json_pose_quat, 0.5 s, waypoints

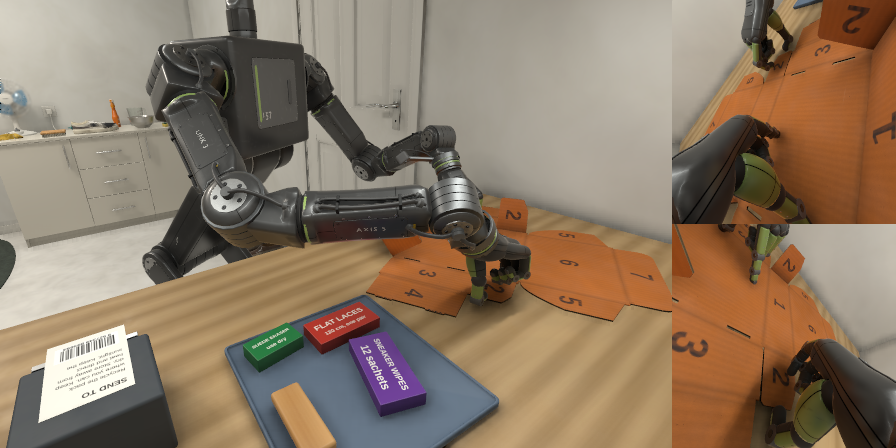R 608 -158 5, 18 6 -98, 37 92 13, 25, tips 16 19 106, 16 75 108, 6 44 74, -10 40 66, -21 39 60. L 508 80 10, 8 3 -100, -64 77 -3, 77, tips 15 17 119, 15 -107 123, 6 -44 74, -10 -40 66, -22 -39 60. Base. Camera 610 -738 349, -42 83 -38, 90 44 -3
{"right": {"position": [0.608, -0.158, 0.005], "rotation": [0.084, 0.196, 0.976, 0.048], "gripper": 0.025, "thumb": [0.016, 0.019, 0.106], "index": [0.016, 0.075, 0.108], "middle": [0.006, 0.044, 0.074], "ring": [-0.010, 0.040, 0.066], "little": [-0.021, 0.039, 0.060]}, "left": {"position": [0.508, 0.080, 0.010], "rotation": [0.043, -0.340, 0.939, 0.002], "gripper": 0.077, "thumb": [0.015, 0.017, 0.119], "index": [0.015, -0.107, 0.123], "middle": [0.006, -0.044, 0.074], "ring": [-0.010, -0.040, 0.066], "little": [-0.022, -0.039, 0.060]}, "base": [0.000, 0.000, 0.000]}

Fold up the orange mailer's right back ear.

{"right": {"position": [0.608, -0.160, -0.004], "rotation": [0.083, 0.197, 0.976, 0.048], "gripper": 0.026, "index": [0.016, 0.075, 0.107], "middle": [0.006, 0.044, 0.075], "ring": [-0.010, 0.040, 0.067], "little": [-0.021, 0.039, 0.059]}, "left": {"position": [0.504, 0.083, -0.010], "rotation": [0.032, -0.340, 0.940, 0.017], "gripper": 0.062, "thumb": [0.018, 0.016, 0.120], "index": [0.018, -0.101, 0.125], "little": [-0.021, -0.039, 0.059]}}
